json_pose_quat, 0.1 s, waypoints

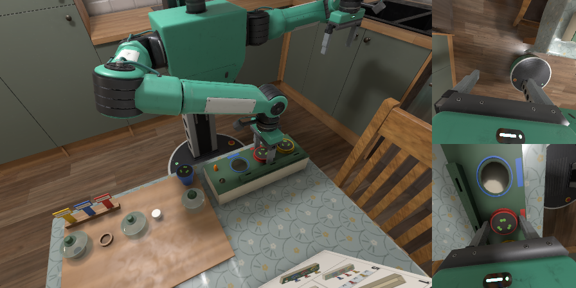R 513 21 83, 0 0 -100, -100 2 0, 67. L 338 442 285, 0 1 -100, 0 -100 -1, 110. Camera 913 -303 635, -66 26 -71, 42 91 -6
{"right": {"position": [0.513, 0.021, 0.083], "rotation": [0.001, 0.700, -0.714, 0.000], "gripper": 0.067}, "left": {"position": [0.338, 0.442, 0.285], "rotation": [0.003, -1.000, 0.000, -0.001], "gripper": 0.110}}

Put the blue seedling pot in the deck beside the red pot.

{"right": {"position": [0.505, 0.003, 0.112], "rotation": [-0.003, 0.698, -0.716, 0.004]}, "left": {"rotation": [0.000, -1.000, 0.000, 0.001]}}
